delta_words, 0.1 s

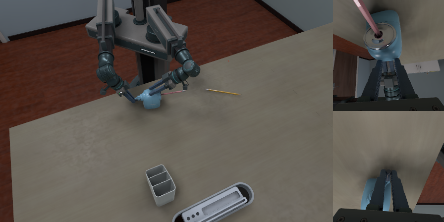R -179 927 742, 38 92 9, -24 0 97, 12. L -74 851 737, -80 60 -5, 6 0 -100, 27. Camera 958, 0 81 58, 100 0 0

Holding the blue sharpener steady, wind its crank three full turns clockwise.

R left 7 up 18 away 14 tipaway 2 tipright 9 close 12 L left 2 down 5 away 1 tipright 1 close 1
